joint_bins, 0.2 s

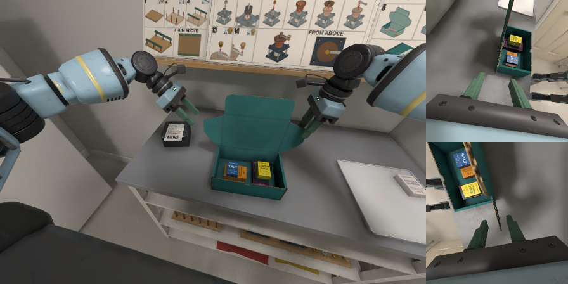R joints 122 28 -94 66 105 -87 -54, 617 -177 204, 2 17 -99, 100 4 2, 40. L joints 118 45 -94 77 130 -68 -62, 593 197 210, 5 -66 -75, -100 -7 0, 54. Torso joints 447. Base. Head 14 44. Camera 170 20 515, 70 17 -69, 24 -97 0

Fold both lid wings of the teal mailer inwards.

126 128 128 130 127 130 129 93 127 123 120 136 126 144 133 118 128 128 128 128 128 128
